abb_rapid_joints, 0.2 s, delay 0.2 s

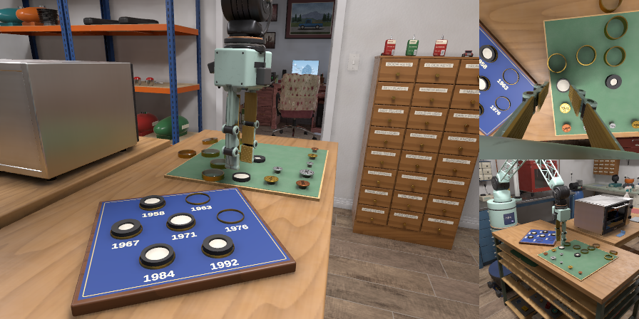R joints 3 56 78 1 47 -81, 952 -40 934, -3 1 -100, 98 -22 -3, 57. Torso joints 219. Base. Camera 291 -255 1155, 90 29 -31, 32 -95 2
MoveAbsJ [2.7,56.2,78.4,0.6,46.9,-80.6], vmax, fine, tool0;
g_MoveTo 57.0;
Set_torso [219.1];
Set_base [0.0,0.0,0.0];

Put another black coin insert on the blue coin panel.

MoveAbsJ [2.5,56.9,78.0,0.3,45.1,-80.5], vmax, fine, tool0;
Set_base [0.1,0.0,0.0];
